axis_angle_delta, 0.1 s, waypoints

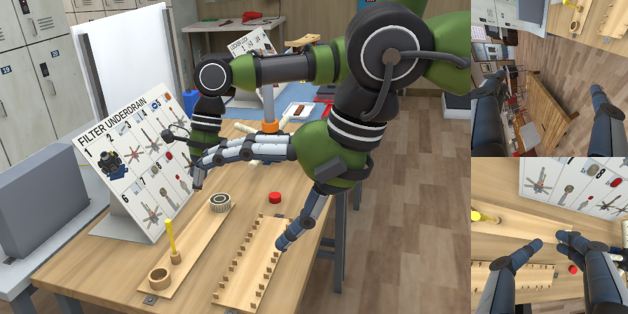R 545 -86 157, 32 -29 -90, 14 -93 35, 20, tips 0 -19 145, 12 18 147, -12 18 147. L 356 225 315, 83 1 -56, -56 0 -83, 126, tips 0 75 145, 12 -74 147, -12 -74 147. Base. Camera 257 630 590, 24 -86 -45, -97 -22 -10

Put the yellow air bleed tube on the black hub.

right position: 1.9 6.0 -0.3; rotation: 0.57 0.37 -0.74 25.2; gripper: 2.1; thumb: 0.0 0.0 0.0; index: 0.0 0.0 0.0; middle: 0.0 0.0 0.0
left position: 0.0 -0.1 0.0; rotation: 0.78 0.54 -0.31 0.6; index: 0.0 0.0 0.0; middle: 0.0 0.0 0.0
base: 0.0 0.0 0.0
